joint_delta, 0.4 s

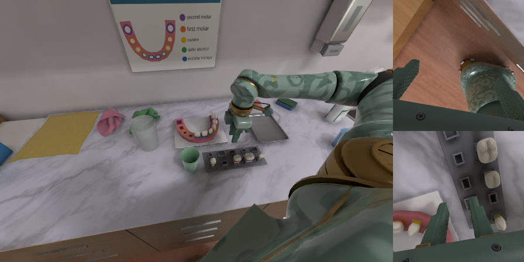R joints 91 87 -90 126 -127 100 -48, 370 -396 98, 1 0 -100, -83 56 -1, 30. L joints 62 71 -62 121 109 -107 81, 406 336 56, 0 0 -100, 0 -100 0, 110. Torso joints 270. Base. Head -38 45. Camera 158 -50 507, 56 -43 -71, -61 -79 0

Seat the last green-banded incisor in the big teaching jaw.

R508657467574503471407500 L498499499498497501499500 T501 E501500
